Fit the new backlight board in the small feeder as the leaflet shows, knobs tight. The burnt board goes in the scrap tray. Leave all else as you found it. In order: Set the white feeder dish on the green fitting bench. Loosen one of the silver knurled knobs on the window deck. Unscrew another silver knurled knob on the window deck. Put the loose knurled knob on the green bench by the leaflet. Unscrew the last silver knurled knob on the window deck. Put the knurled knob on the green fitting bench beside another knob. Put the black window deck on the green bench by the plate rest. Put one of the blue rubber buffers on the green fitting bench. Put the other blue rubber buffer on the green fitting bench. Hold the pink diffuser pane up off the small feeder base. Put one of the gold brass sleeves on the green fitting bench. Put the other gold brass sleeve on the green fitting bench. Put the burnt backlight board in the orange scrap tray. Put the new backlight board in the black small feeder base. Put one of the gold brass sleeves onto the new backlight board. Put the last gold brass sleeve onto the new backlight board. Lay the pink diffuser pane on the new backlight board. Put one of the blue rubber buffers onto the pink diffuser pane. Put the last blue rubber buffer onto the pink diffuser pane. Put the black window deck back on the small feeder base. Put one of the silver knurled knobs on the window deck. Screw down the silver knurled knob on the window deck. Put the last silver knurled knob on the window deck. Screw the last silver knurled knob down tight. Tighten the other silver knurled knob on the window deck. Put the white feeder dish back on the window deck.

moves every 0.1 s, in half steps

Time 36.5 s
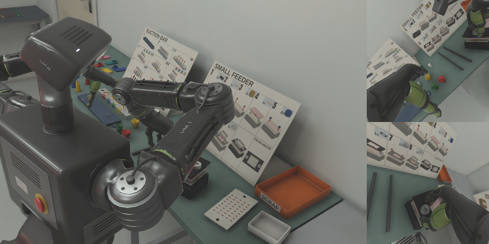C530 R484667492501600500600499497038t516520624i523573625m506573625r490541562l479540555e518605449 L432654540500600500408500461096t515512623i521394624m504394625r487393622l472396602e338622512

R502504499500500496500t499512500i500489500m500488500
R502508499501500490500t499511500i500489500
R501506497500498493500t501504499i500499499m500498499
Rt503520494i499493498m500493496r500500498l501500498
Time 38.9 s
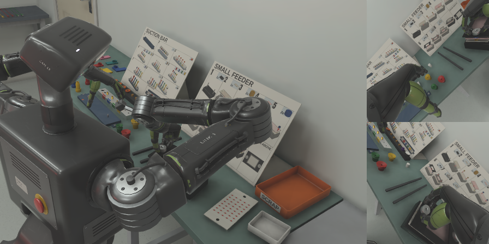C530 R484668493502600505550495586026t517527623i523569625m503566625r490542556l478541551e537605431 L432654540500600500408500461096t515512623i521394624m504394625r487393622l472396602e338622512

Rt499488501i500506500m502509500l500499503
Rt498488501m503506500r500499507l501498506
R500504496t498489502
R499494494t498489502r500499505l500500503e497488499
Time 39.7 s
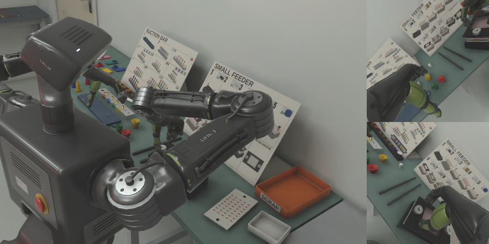C530 R487661491502600504558495582046t514513625i523574625m506574625r490540566l478539559e537601429 L432654540500600500408500461096t515512623i521394624m504394625r487393622l472396602e338622512

R563478449500572500500e496478490
R573492443499584498500e490458487
R573496443499584498500e480434482
R566498447499578498500e476430480
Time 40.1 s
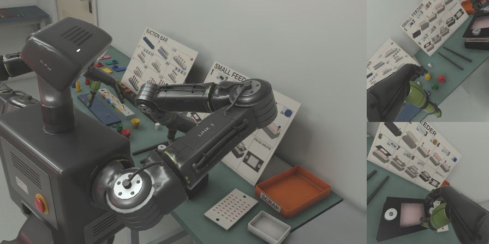C530 R503659478505600502595495531041t515519625i523574625m506574626r490540566l479539559e535592426 L432654540500600500408500461096t515512623i521394624m504394625r487393622l472396602e338622512

R557498455499568498500e478444483
R543500467500550500500e483462487
R530500477500534500500e490480492
R517500485499518498500
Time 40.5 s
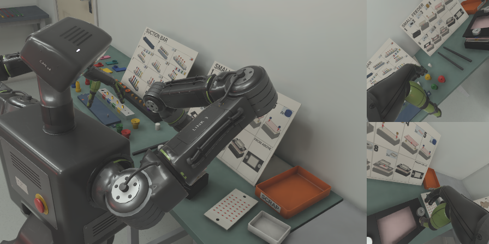C530 R511659472505600500600495498041t515519625i523574625m506574626r490540566l479539559e532583422 L432654540500600500408500461096t515512623i521394624m504394625r487393622l472396602e338622512

hold
hold
R500498500500500500500
hold
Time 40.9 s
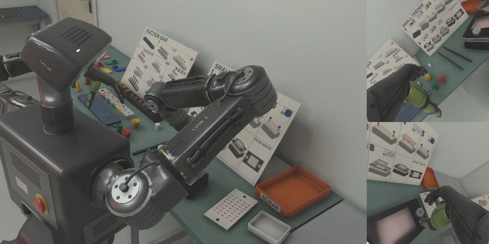C530 R511659472506600500600494497041t515519625i523574625m506574626r490540566l479539559e532583422 L432654540500600500408500461096t515512623i521394624m504394625r487393622l472396602e338622512

R501500497
R501510497
R501522497
R502530499
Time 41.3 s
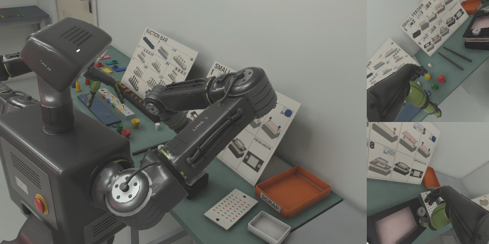C530 R511662472506600500600494497041t515519625i523574625m506574626r490540566l479539559e532585423 L432654540500600500408500461096t515512623i521394624m504394625r487393622l472396602e338622512

R502534499
R501530497
R501524497
R501512497
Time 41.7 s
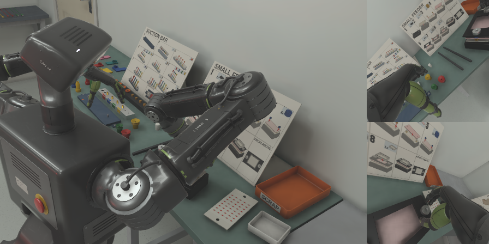C530 R511667472506600500600494497040t514519625i523574625m506574626r490540566l479539559e533588426 L432654540500600500408500461096t515512623i521394624m504394625r487393622l472396602e338622512

Rt501500500
hold
hold
Rt500511500i500489500m500487499
R503506498
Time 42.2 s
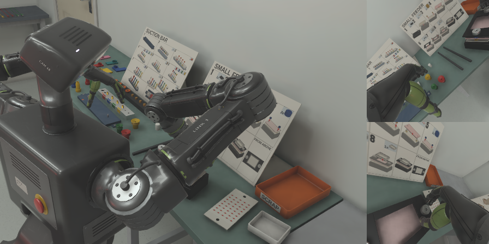C530 R511667472505600501600495497036t514520624i523572625m506571626r490540566l479539559e533588425 L432654540500600500408500461096t515512623i521394624m504394625r487393622l472396602e338622512

Rt501512500i500489500m500489500
R503508498499498498500t501505499i500499500m500498499
Rt502516495i499493498m500492496r500500498l500500498
Rt504533486i498485494m499484492r500500497
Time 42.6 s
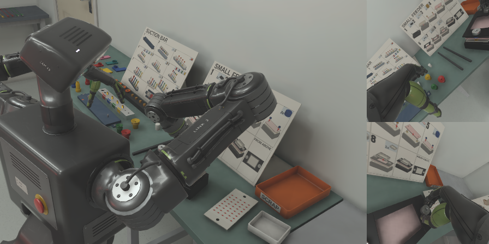C530 R511667472505600500600495498024t515527625i524565626m506565626r490540566l479539559e533588425 L432654540500600500408500461096t515512623i521394624m504394625r487393622l472396602e338622512

R501506497499498498500t506542478i497478491m499478489l500500497
R502504496500490500500t506540479r500500497
R503504498500458500500t506541479i496477491m498475488r500500497l501501498e515494474
R503504501500424500500l501501498
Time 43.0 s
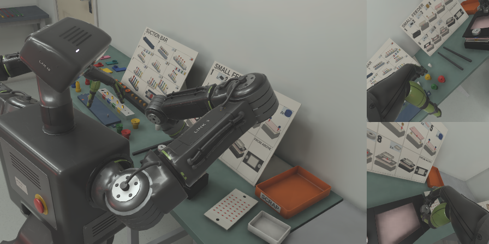C530 R511668472505600501599495511018t517530623i525563625m508564625r490540562l479540556e535588423 L432654540501600500408501461096t515512623i521394624m504394625r487393622l472396602e338622512

R503504501499408498500t503541478r500500497l501501498e541500430
R503504498500406500500t501540479m501481490l500500498
R504504500502404499500t497537482i495480492m503483492r500501497l500500498e547516401
R504502500502410499500t493533485m505486493r500501497l500500498
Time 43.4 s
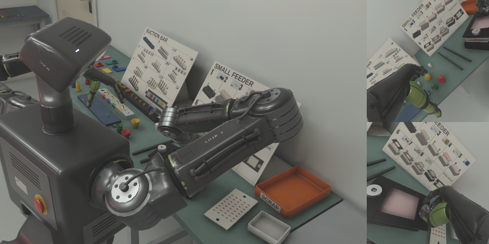C530 R511668472504600503570495571011t526534622i526563625m500557623r490541559l479540553e544589405 L432654540501600500408501461096t515512623i521394624m504394625r487393622l472396602e338622512

R503500501502442499500t488528487i495481492m505489494l500501498
Rt480522490i495483494m503493496r500501498
R493500507501492502500t475519492i496485495m502497497
Rt475517493i497486496m502499498r500501499
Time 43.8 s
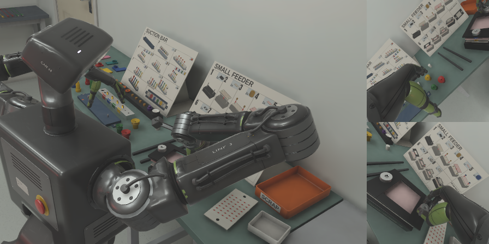C530 R512668471504600505551494586010t533535622i525566625m504555623r490542556l478541551e547591396 L432654540500600500408500461096t515512623i521394624m504394625r487393622l472396602e338622512

Rt476517494r500502499
R493500507499498503500t485513496i498489497m501499499r500501500
R494498509496510505500t494504499i499496499
R494496509493528507500t500499500i500501500m500501500r500499500e483480537
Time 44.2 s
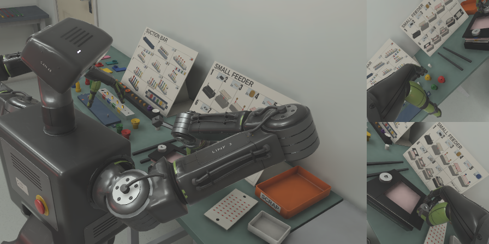C530 R512668471502600503554496584012t533534622i525566625m504555623r490543556l478541551e547591397 L432654540500600500408500461096t515512623i521394624m504394625r487393622l472396602e338622512

R494496509493564507500t500497500i500503500m500503500r500499500e467472572
R493496507498596504500t500496500i500506500m500505500e452474600
R494498506500614500500t492490501i499511500m501515501r500499504l500500503e445486609
R497498502500618500500t486490502m501517501l500499503e446496599
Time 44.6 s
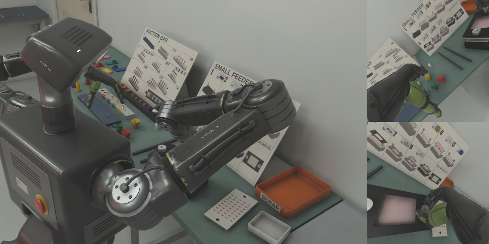C530 R512668472500600500589500546021t533530622i525570625m504561624r490542556l478541551e538586415 L432654540500600500408500461096t515512623i521394624m504394625r487393622l472396602e338622512

R497498499500618500500t487493502i499502500m502515501r500499507l501498506
R501498497500610500500t491498501i499497500m502504500
R501498497498570501500t495500500i500496500m501498500r500499504l500500503
Rt497500500l500500502
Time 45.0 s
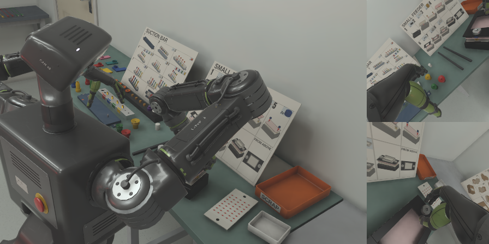C530 R511668472500600500593500464038t517522624i524573625m506575625r490540564l479540558e531588428 L432654540500600500408500461096t515512623i521394624m504394625r487393622l472396602e338622512

R500498496500504500500i500499500r500500502
R500498496
hold
R499498498499498498500t499505500i500495500m500495500l500500501
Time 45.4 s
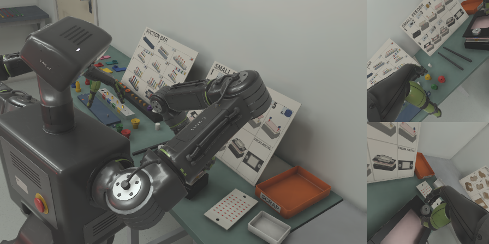C530 R511668472500600500593500463037t516521624i524572625m506573625r490540566l479539559e531588428 L432654540500600500408500461096t515512623i521394624m504394625r487393622l472396602e338622512

R499500498499498494500t499511500i500489500m500489500
R500502496496498490500t500508500i500492500m500492500
Rt501508498i499497499m500497499r500500499l500500499
Rt502517494i498493497m500494497r500500497l500500497
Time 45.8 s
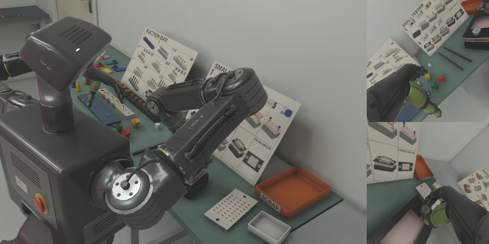C530 R511667472505600499593495464023t515528624i524566626m506565625r490540566l479539560e529588430 L432654540500600500408500461096t515512623i521394624m504394625r487393622l472396602e338622512

Rt502527490i498487496m500489495l501500497
R501504494499498498500t502527490i498486496m500488495r500500497
R501502494499496498500t502527490i498485495m499488495r500500497l501501498
R502502496499492498500t502527490m499487495l500500498e496496500
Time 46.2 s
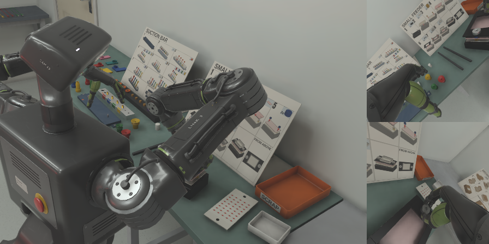C530 R511668472505600499594495465019t516531623i524565625m506564624r491540562l479540556e529588430 L432654540500600500408500461096t515512623i521394624m504394625r487393622l472396602e338622512

R504502495499470498500r499500497l500500498e501490490
R503502493499446498500m500488495r499500497l500500498
R504504495500434500500
R503504498500432500500t497528489m500490496r500501498l500501498
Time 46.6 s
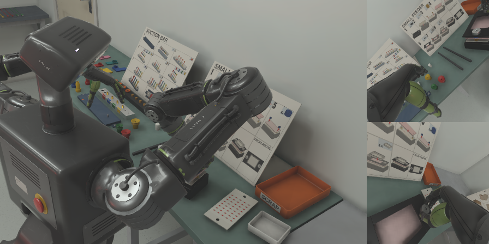C530 R511668471505600500599495491018t520530624i523565625m505562624r490540559l479540554e532586425 L432654540501600500408501461096t515512623i521394624m504394625r487393622l472396602e338622512

R503502501500430500500e524490455
R503502501499434498500t490527489i498483494m501493496r500501498l500501498
R502502503501458497500t486526489m501494497r500501499
R500502504502482499500
